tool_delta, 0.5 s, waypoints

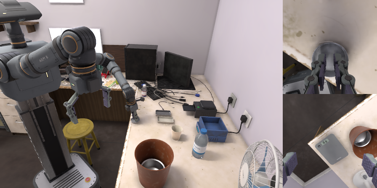R -158 324 428, 0 100 0, 69 0 73, 106. L -42 754 949, 16 98 11, 54 0 -84, 13. Camera 786, 0 50 86, 100 0 0

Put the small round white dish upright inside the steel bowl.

R500500500 L500501503500500500525
